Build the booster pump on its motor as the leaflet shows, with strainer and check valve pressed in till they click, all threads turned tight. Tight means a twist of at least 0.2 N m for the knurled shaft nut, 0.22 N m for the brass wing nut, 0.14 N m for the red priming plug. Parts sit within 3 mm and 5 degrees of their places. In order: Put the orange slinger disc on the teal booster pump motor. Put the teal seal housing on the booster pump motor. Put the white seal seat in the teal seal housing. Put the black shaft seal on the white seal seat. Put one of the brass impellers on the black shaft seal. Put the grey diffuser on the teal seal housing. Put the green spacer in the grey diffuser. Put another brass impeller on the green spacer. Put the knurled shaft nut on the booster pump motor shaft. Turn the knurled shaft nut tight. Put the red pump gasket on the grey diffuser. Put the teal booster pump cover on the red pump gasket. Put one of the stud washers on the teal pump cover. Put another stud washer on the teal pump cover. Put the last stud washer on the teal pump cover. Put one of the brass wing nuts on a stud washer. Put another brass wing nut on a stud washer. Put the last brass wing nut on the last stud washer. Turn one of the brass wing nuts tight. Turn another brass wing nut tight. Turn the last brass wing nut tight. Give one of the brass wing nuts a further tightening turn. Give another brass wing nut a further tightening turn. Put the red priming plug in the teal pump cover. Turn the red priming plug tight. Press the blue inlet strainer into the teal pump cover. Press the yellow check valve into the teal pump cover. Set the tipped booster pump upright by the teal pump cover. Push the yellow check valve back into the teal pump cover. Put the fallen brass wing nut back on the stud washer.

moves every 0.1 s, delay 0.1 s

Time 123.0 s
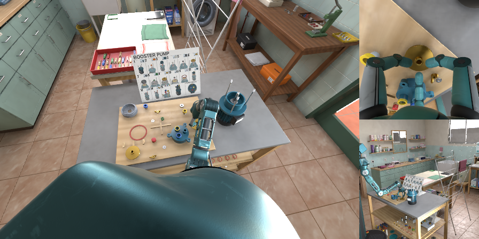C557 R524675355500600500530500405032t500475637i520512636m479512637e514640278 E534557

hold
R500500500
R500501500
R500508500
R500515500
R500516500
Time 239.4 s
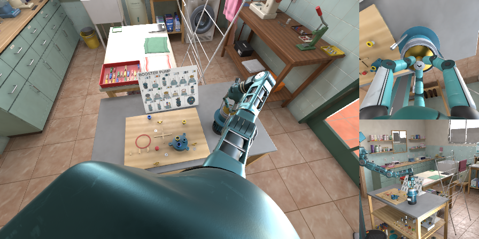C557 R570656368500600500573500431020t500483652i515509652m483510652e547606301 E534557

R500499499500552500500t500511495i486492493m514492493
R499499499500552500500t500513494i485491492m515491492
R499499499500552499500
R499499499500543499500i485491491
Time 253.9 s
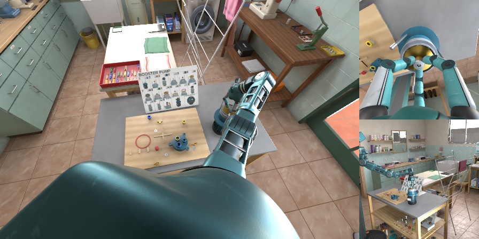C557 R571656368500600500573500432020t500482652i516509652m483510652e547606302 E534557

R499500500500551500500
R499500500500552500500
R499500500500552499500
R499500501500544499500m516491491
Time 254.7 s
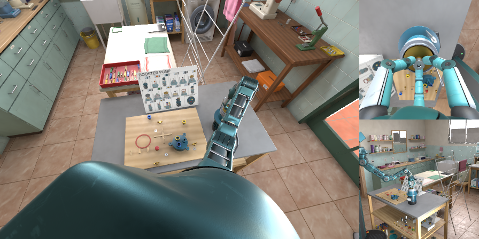C557 R571657368500600500469500405019t500482652i515509652m484509652e535620296 E534557

R499500501500495500500t500504498i494497497m506497497
R499500501500477500500t500499500i501500500m499500500
R499500501499458500500
R499500500500449500500t500498500i501501500m498501500
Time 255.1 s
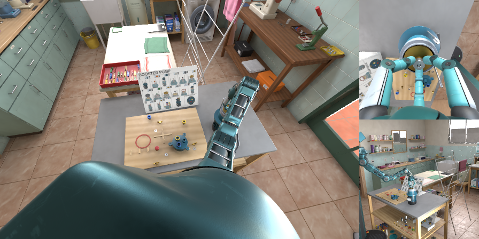C557 R571657368500600500482500402021t500482652i516509652m483510652e537620296 E534557

R500500500500448501500t500498500i501501500m498501500
R501500500500448501500
R501499500501450500500i501500499
R500499500501460500500
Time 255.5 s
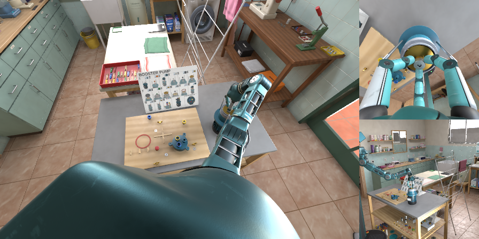C557 R570657368500600499546499411025t500479652i518511653m482511652e544611300 E534557

R500499500500470501500
R500500500500475501500t500499500i501501500m499501500
R501500501500477500500t500498500i501501501
R500500500500482500500
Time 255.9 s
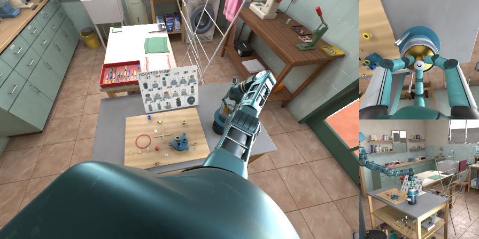C557 R570657368500600500588500453027t500479652i519511652m481511652e549598305 E534557

hold
R500500499500498500500
hold
Rt500500501
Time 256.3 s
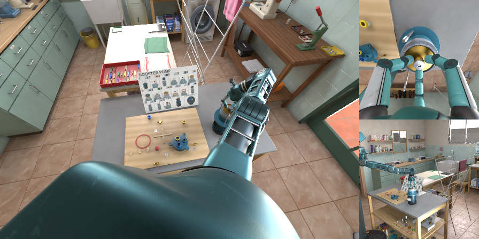C557 R570657368500600500595500467029t500477652i520511653m480512652e551588308 E534557

hold
Rt500502500i497499500m502499500
Rt500505500i496497500m504498500
R499500500500501500500t500506500
R499500500500502500500t500505500i495497500m504498500
R500500500500504500500t500501499i499499499m501499499
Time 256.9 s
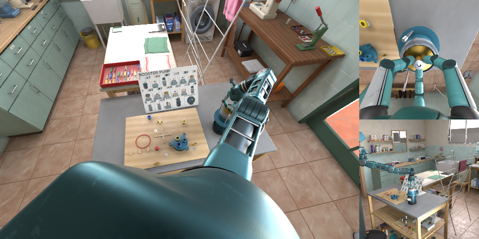C557 R570657368500600500594500467023t500481653i517510653m482510653e551589308 E534557

R500501500500512500500t500505497i492496496m508496496
R500501500500522500500t500510495i487492493m514492493
R500500500500527500500t500513494i483491491m517490491
R500500500500530500500
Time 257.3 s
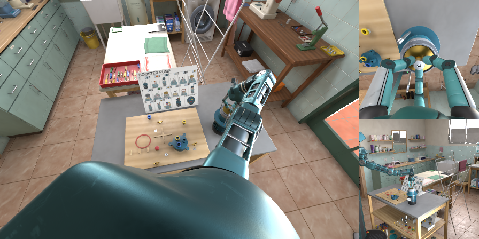C557 R570657368500600500587500451021t500482652i516509652m483510652e549599305 E534557

R500500500500539500500
R500500500500548500500
R499500500500552500500
R499500500500552500500
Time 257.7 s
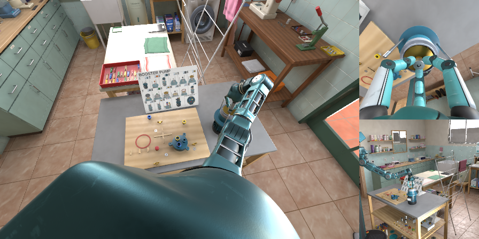C557 R571657368500600500547500412020t500482652i515509652m484509652e544613299 E534557

R499500500500551500500
R499499501500546499500
R499499501500527499500
hold
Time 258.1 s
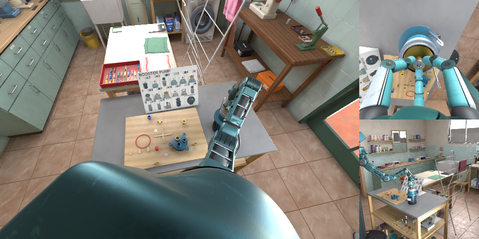C557 R570657368499600500484500401020t500482652i515509652m484509652e536620296 E534557

hold
Rt500511495i486492492m514492493
R500500501500495500500t500505498i493496497m506496497
R500500501500478500500t500499500i501500500m499500500
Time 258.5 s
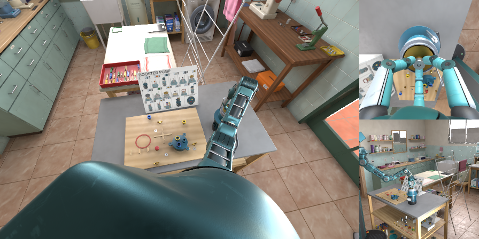C557 R570657368500600500469500405020t500482652i515509652m484509652e535621296 E534557

R500500500499459500500
R500500500499449500500t500498500i501501500m499501500
R500500500500447501500t500498500i501501500m498501500
R500500500500447501500t500498500
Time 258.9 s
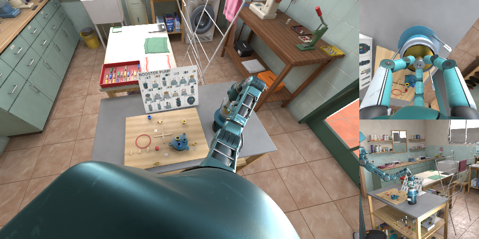C557 R570657368501600499519499402024t500480652i518510653m483510652e540617297 E534557

R500500500501450501500
R500499500501460501500t500499500i502501500
R500499500500470500500
R501500500500476500500
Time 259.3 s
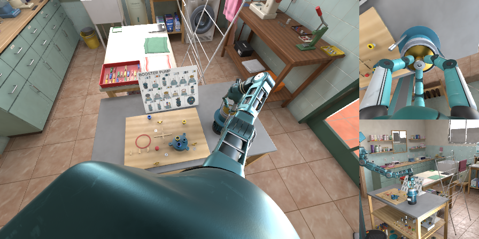C557 R570657368500600500578500437027t500478652i519511653m481511652e547605302 E534557

R501500501500478500500t500499500
R501500500500482500500
R499499500500490500500m499500500
R499500499
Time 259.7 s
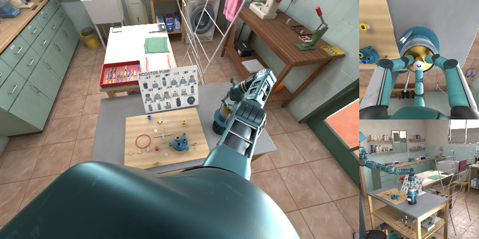C557 R571657368500600500593500463028t500478652i520511653m481511652e551590308 E534557

hold
hold
hold
R500500500500501500500t500502500i497498500m502499500
R500500500500502500500t500505500i495497500m504498500
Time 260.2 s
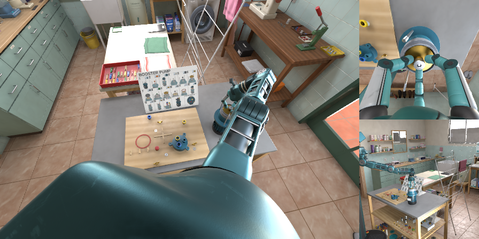C557 R570657368500600500595500468029t500477652i520511653m480511652e551588308 E534557

hold
R500500500500502500500t500505500i495497499m504498500
Rt500501499i497498498m501499499
R500500500500503500500t500510495i486492492m514492493
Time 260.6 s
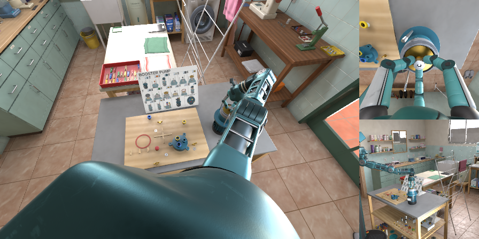C557 R570657368500600500594500465022t500481653i517510653m482510653e550591307 E534557

R501500500500513500500t500520489i474485483m525486484
R500500500500524500500t500526485i468481476m532482477
R500499500500529500500m531482477
R500499499500534500500
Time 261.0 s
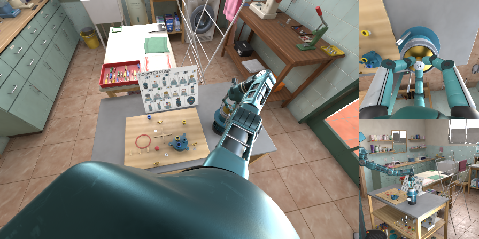C557 R570657368500600500586500449018t500483651i514508652m484509652e549600304 E534557

R500499499500543500500t500523486i470483477m531482476
R499499499500549500500
R499499499500551500500
R499499499500552499500
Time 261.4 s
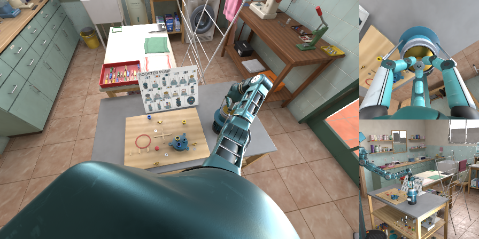C557 R571657368499600499542500409018t500484651i514508652m484509652e543613298 E534557

R498499499500552499500
R498499500501540499500
R498499500500520500500
hold
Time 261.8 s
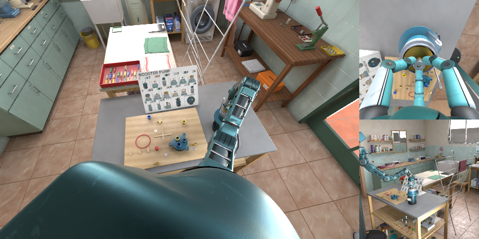C557 R571657368500600500474500404018t500484651i514508652m484509652e536621296 E534557

hold
R498498500500499499500t500518490i476487484m525486484
R498499500500495499500t500506497i491495496m509495496
R498499500500477500500t500499500i501500500m499500500
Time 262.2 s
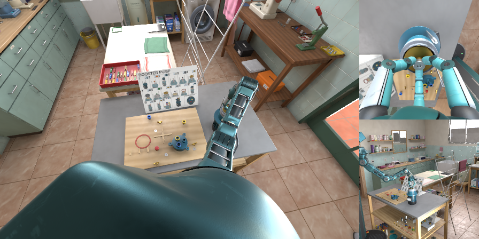C557 R570657368499600500469500405018t500484651i514508652m484509652e535621296 E534557

R499499500499458500500t500499500
R499500500499449500500t500499500i501500500m498501500
R500500500500447501500t500499499i501501499
R500500500500447501500t500497499i502501499m497502500
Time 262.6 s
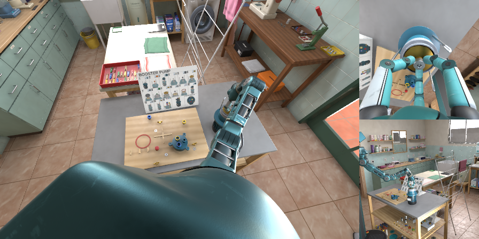C557 R570657368501600499518499402023t500481652i517510653m482510652e540617297 E534557

R500499500500449501500i502501499
R500499500501460501500t500499500m499501500
R500499501501471501500i502501500
R500500500500476500500t500499501
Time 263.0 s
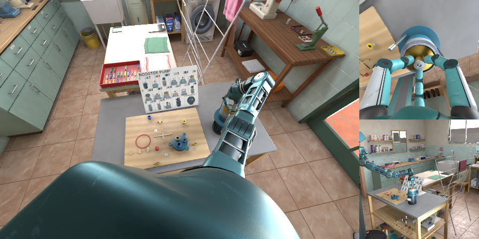C557 R570657368500600500578500437028t500478651i519511652m480512652e547604302 E534557

R501499500500477499500t500498501m499500500
R500500500500482500500
R500499500500491500500
Rt500499500i501500500
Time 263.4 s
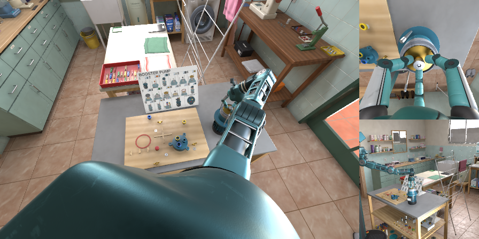C557 R571657368500600500594500465030t500477652i520512652m480512652e551590308 E534557

hold
hold
Rt500504500i497498500m504498500
R500501500500501500500
R500501500500502500500m504498500
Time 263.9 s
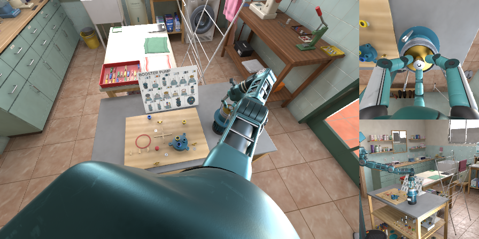C557 R571657368500600500594500467031t500477652i521512652m480512652e551589308 E534557

R500500500t500504500i496498500m504498500
R500499500500502500500t500504500m499500500
R500500501500504500500t500502500i496498500
R500500501500513500500t500504498i495497498m507496497
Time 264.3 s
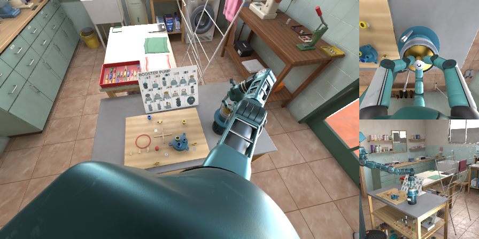C557 R571657368500600500594500465023t500481653i517510652m482510653e550591307 E534557

R500500500500523500500t500513493i484491490m520489489
R500500499500528500500t500519490i478488486m527485484
R500500500500534500500t500519490i477487485m526485483
R499500500500543500500i478488486m525485484
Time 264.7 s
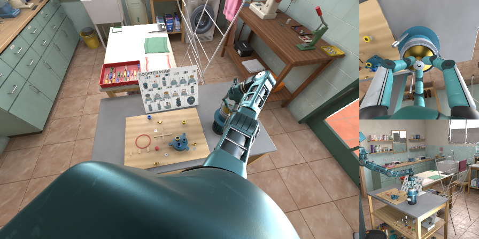C557 R570657368500600500580500440019t500482652i515509651m484509652e548603303 E534557

R499499500500549500500
R499499500500551500500
R499499500500552500500t500521488i475486483m527484481
R499499500500552499500t500523486i473485480m530482478
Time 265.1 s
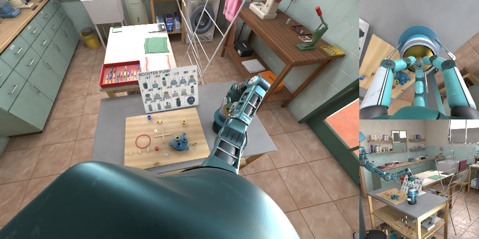C557 R570657368499600499524499403019t500482652i515508651m484509652e541616297 E534557

R499499501501540499500t500524486i471484479m531482477
R499499501501520499500
R500499501500506499500
hold
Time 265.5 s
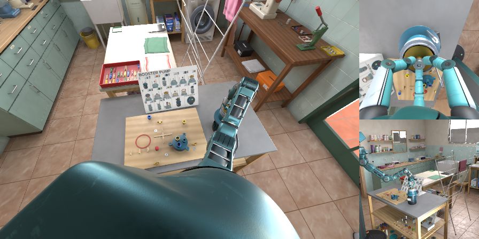C557 R571657368500600501470501405018t500483651i515509651m484509652e536621296 E534557

hold
R500499501500499500500t500512494i484491491m517490491
R499499501500495500500t500499500i499500500m501500500
R499499500499478500500i501500500m499500500
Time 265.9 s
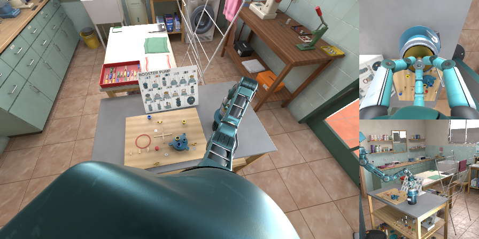C557 R571657368500600500469500405019t500483651i515509651m484509652e535621296 E534557

R500499500499459500500t500499500i501500500m499501500
R500500501500449500500t500499499i501500499m498501499
R500500501500447501500t500498500i501500499m498501500
R500500500500448501500t500497500i501501499m498501500
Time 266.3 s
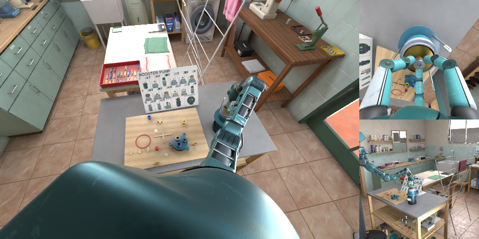C557 R570657368501600500519500402024t500480652i518510652m482510652e540617297 E534557

R501500500500450501500t500498500
R501500500500460501500
R500499500501471501500i501501500m499501500
R500499500501476500500t500499501i502501501
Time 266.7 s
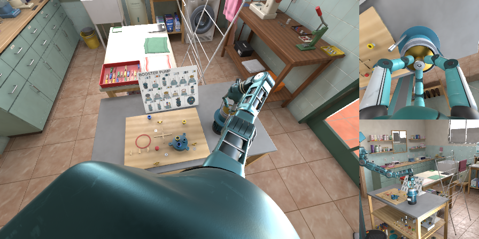C557 R570657368500600499578500437027t500478651i519511651m481511652e547604303 E534557

R501500500500477499500t500498501m499501500
R500500500500482500500
R499499500500491500500
hold
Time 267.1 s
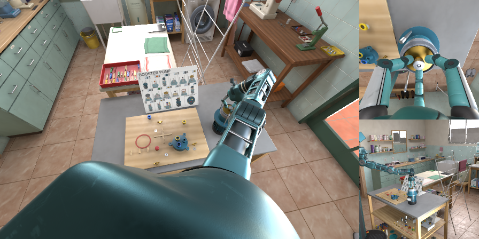C557 R571657368500600500594500465030t500477652i520512652m480512652e551590308 E534557

hold
hold
Rt500504500i496498500m504498500
R500500499500501500500
R500500500500502500500t500505500
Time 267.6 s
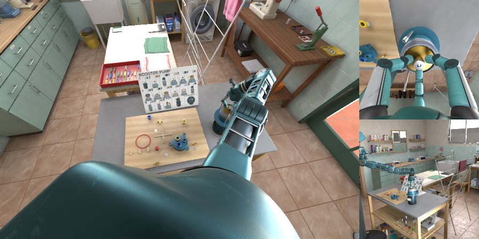C557 R570657368500600500594500467030t500477652i520511652m480512652e551589308 E534557

Rt500504500i496498500m504498500
R500500500500501500500t500504500i496498500m501500500
R500500500500504500500t500501499i499499499m502499499
R501501500500513500500t500510495i487493493m514492493
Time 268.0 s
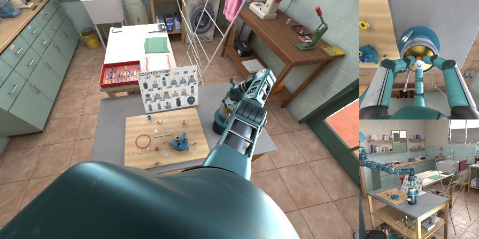C557 R570657368500600500594500465022t500481653i517510653m482510653e550591307 E534557

R501501500500523500500t500519490i476486484m525486484
R500500500500529500500i477487485
R500500500500535500500t500520489i476486483m525485483
R500500500500543500500t500522488i473484481m528484481
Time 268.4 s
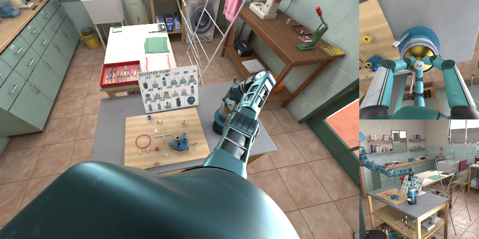C557 R570657368500600500580500440019t500483652i515509652m484509652e548603303 E534557

R500499499500549500500t500524485i471483478m530482477
R500499499500551500500t500521488i474485482m528484481
R499499499500552500500t500523486i472484479m531482477
R498499499500552500500
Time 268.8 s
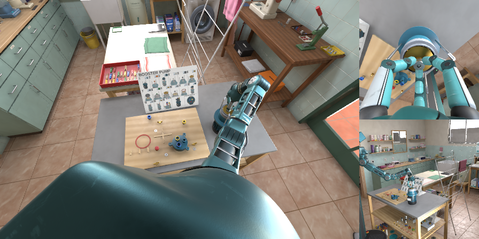C557 R571657368500600499525500403018t500484651i514508651m483510652e541616297 E534557

R498499500501541499500
R497499500500521499500
hold
hold
